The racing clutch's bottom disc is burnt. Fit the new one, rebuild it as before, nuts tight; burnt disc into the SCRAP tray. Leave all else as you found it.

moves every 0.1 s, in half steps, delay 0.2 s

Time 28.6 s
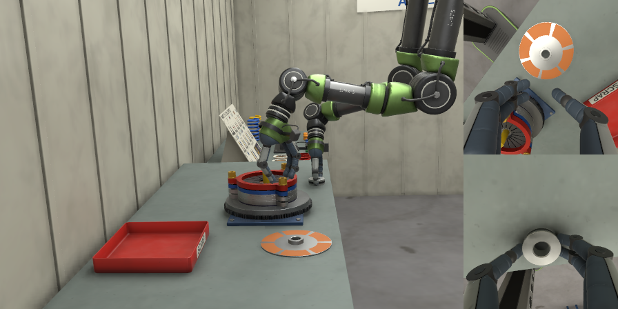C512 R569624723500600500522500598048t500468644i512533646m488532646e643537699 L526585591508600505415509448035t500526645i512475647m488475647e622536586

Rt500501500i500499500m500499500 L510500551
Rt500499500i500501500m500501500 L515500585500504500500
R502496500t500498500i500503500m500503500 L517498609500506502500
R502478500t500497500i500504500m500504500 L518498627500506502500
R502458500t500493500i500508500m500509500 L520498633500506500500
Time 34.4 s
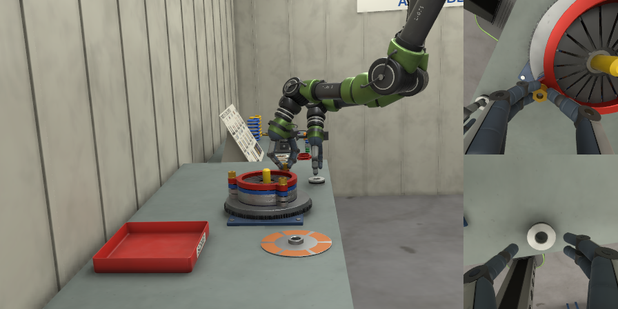C512 R569614723500600500524500597069t500457646i512543647m488543647e646537697 L537597675507600502408507462010t500516644i512491646m488485646e607527617

R504498498508632493500t500504499i500497499m500497499 L504496496500430500500t500472485i500519490m500525488
R502496496506638494500t500516495i500488497m500488497 L504496498500416502500t500470483i500522488m500527486
R500496496504624496500t500502500i500499500m500498500 L504496498500430502500t500469481i500523487m500528485
R498496496504600498500t500513497i500490498m500490498
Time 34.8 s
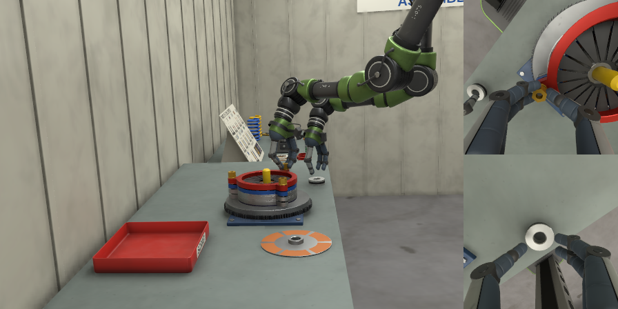C512 R569614723504600503571495570042t500470646i512529646m488529646e653538693 L537597675506600504419507441010t500515644i512492646m488485646e605525620

R498498496502564500500t500496502i500500501m500500501 Lt500469482
Rt500506499i500495500m500495500
Rt500494502i500503502m500503502 Lt500474486i500520490m500524489
L502496496500498500500t500478490i500516492m500521491
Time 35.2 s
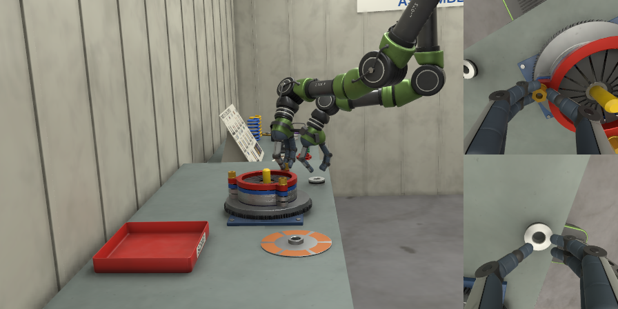C512 R569614723509600501598491518025t500480643i512522645m488522645e659537690 L537597675504600506440507420009t500515644i512491646m488485646e602522623

R502498498
hold
hold
L502498498500454500500
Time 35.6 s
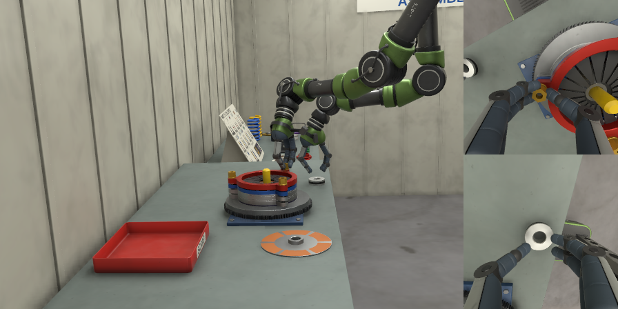C512 R569614723508600501599491512033t500475645i512525647m488524647e659537690 L537597675504600506441507419010t500515644i512491646m488485646e602522623

L502498498500410500500
L504498498500374500500
L504498498500360500500t500476488i500518491m500522489
L504496498498352500500t500473486i500520490m500525488
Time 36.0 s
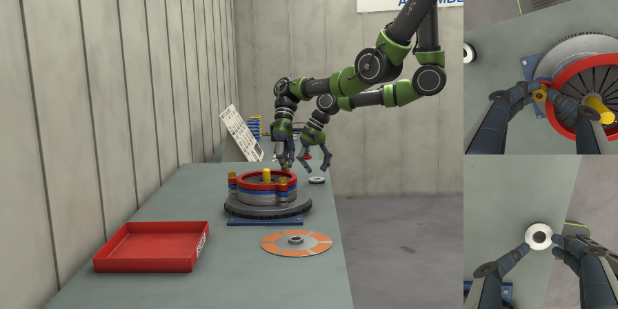C512 R569614723508600501599492512033t500474645i512525647m488525647e659537690 L537597675502600507465508406010t500515644i512491646m488485646e600520625

L502496498498350498500t500470483i500523488m500527486
L502496498498350498500t500469482i500524487m500528486
L502496498500350498500
L502496498500350500500
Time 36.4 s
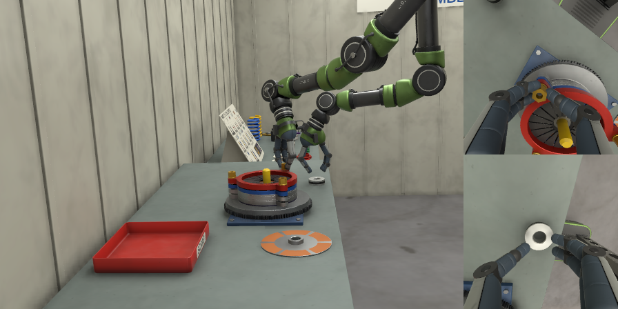C512 R569614723508600501599492512033t500474645i512525647m488525647e659537690 L537597676496600507543508410009t500515644i512491646m488486646e591512630

L502496498500350498500
L502496498500350498500
L500498498500350498500
L500498496502350498500
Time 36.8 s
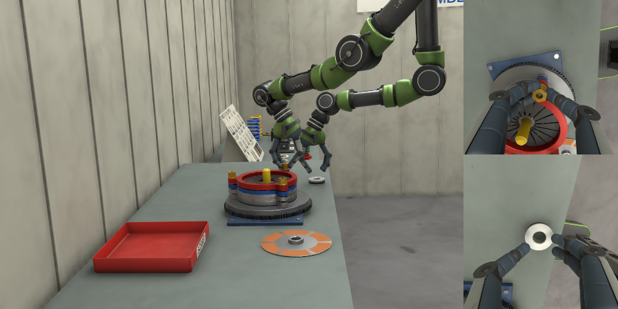C512 R569614723508600501599492512033t500474645i512525647m488525647e659537690 L537597676492600502595508470009t500515644i512491646m488486646e587511628

L500498496502350500500
L500496496502350500500
L502496496502348500500
L502496496504348500500
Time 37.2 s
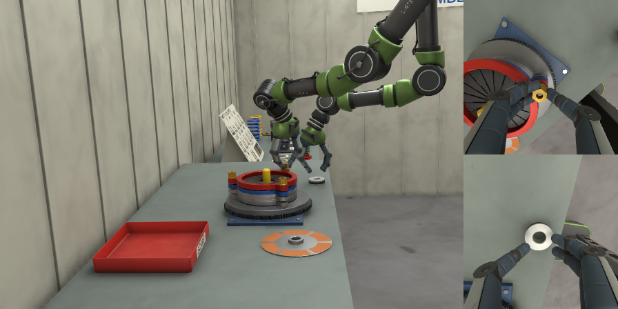C512 R569614723508600501599492512033t500474645i512525647m488525647e659537690 L537597676493600496587508548009t500515644i512492646m488486646e591518620

L502498494504348500500
L502498494504350500500
L502496496504358502500
L502496496504396502500
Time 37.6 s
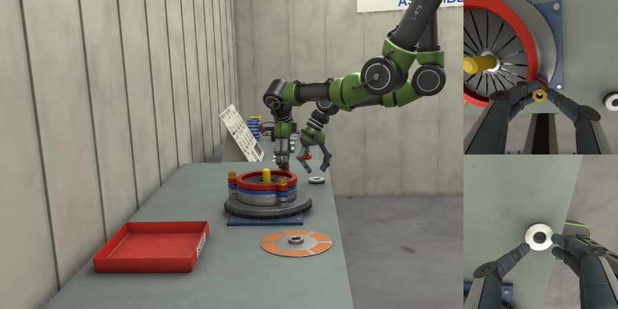C512 R569614723509600501599491512033t500474645i512525647m488525647e659537690 L536597676498600492523508597009t500515644i512492646m488486646e600526612

hold
L504496498502474502500
hold
hold
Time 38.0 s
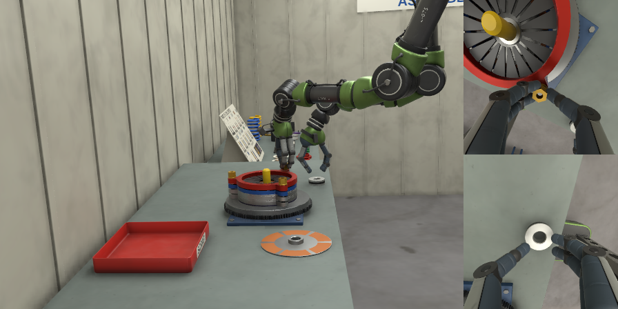C512 R569614723508600501599491512033t500474645i512525647m488525647e659537690 L536597676502600493470507595009t500515644i512492646m488486646e607530609

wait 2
Lt500476488i500518491m500522490
Lt500491496i500506497m500508497
Lt500501500i500499500m500499500
Lt500502500i500498500m500498500
L504498498t500503500i500497500m500497500
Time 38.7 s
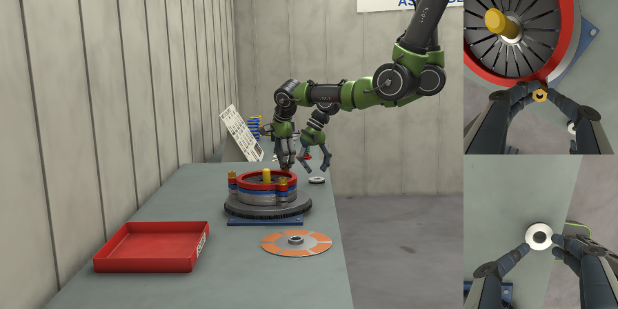C512 R569614723508600501599491512033t500474645i512525647m488525647e659537690 L536597676502600493468507594011t500516644i512491646m488485646e607530608

Lt500503500i500496500m500497500
Lt500510500i500485500m500492499
Lt500508501i500483500m500493500
Lt500504501i500485500
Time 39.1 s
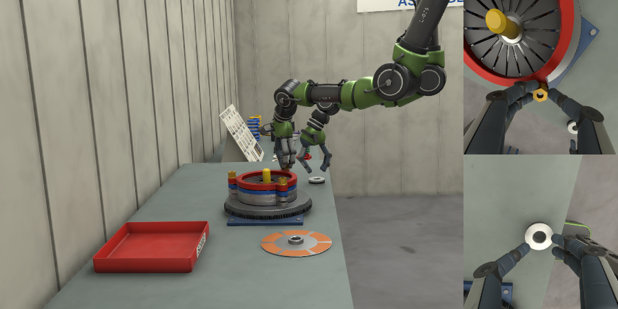C512 R569614723508600501599491512033t500474645i512525647m488525647e659537690 L536597676502600493468507594019t500520645i512487646m488481647e608530608

Li500495500
L502498498500508500500i500501500
L504496498500548500500
L506494498498594500500
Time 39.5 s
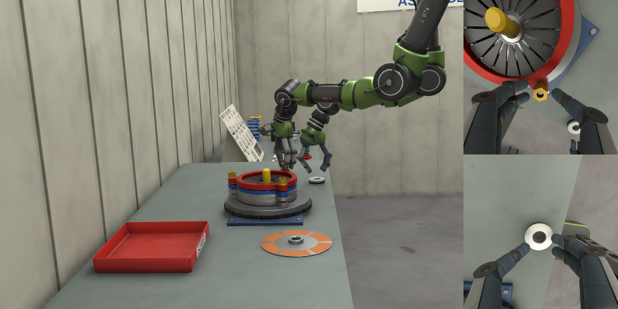C512 R569614723508600501599491512033t500474645i512525647m488525647e659537690 L537597676502600493468507594035t500526646i512472646m488475647e608530608

L506494498500632500500
L504496500500650498500t500501500
L502496500502656498500
L502496502502658498500
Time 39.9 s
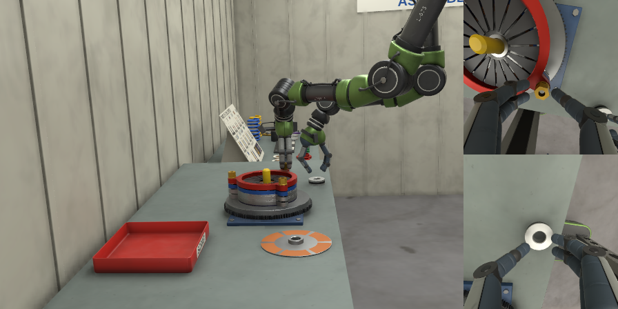C512 R569614723508600501599492512033t500474645i512525647m488525647e659537690 L537597675498600492517509598034t500526646i512475646m488475647e604528610

L504496500502658498500
L506496498502658496500
L506496498500658496500
L506496498500658496500
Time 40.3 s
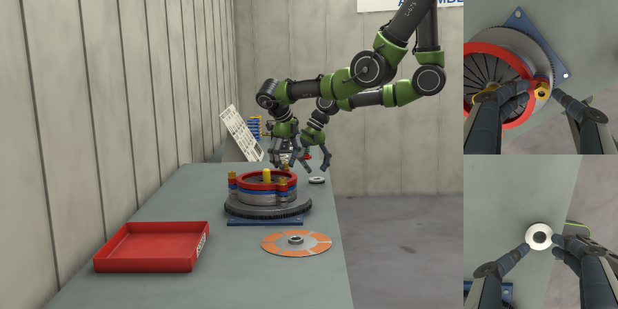C512 R569614723509600501599491512033t500474645i512525647m488525647e659537690 L537597675492600496586509550035t500526646i512475646m488475647e594521617

L506496496500658498500
L504496496500658498500
L504496496498658498500
L504496496498658498500
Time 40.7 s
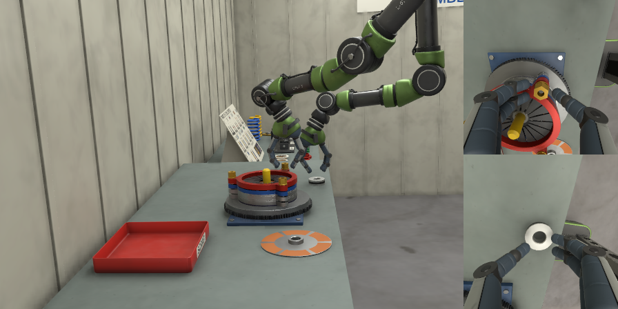C512 R569614723508600501599491512033t500474645i512525647m488525647e659537690 L537597675492600503594509466035t500527646i512475646m488475647e587512626

L502496496496658498500
L502496496496658500500
L502498494496658500500
L502498496498658500500
